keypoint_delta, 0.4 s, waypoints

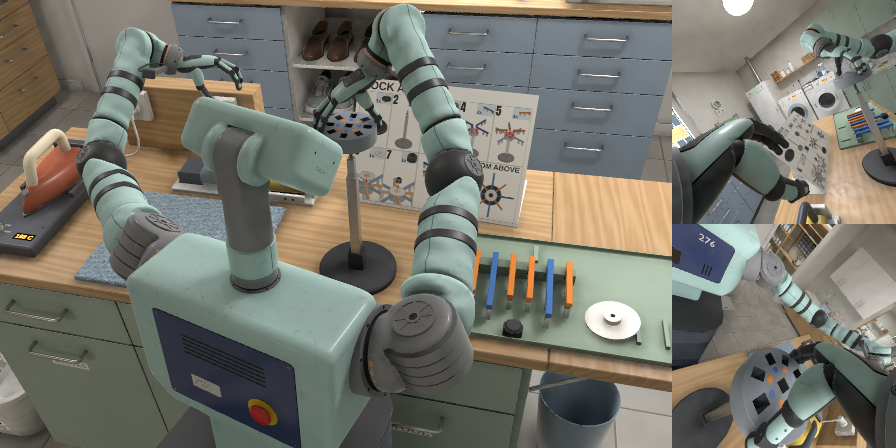R -18 637 1048, 0 100 0, -99 0 -14, 81, tips 13 -16 100, 18 95 100, 4 95 102. L -283 664 1267, 49 84 -23, -87 43 -25, 48, tips 13 -9 104, 18 -70 105, 3 -70 105. Base. Camera 1879, -4 64 77, 100 7 0

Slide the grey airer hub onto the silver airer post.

R505528496498500503498498502t499521505i499476505m501490502 L500500500496502499504498501t500500500i500500500m500500500 B500500500
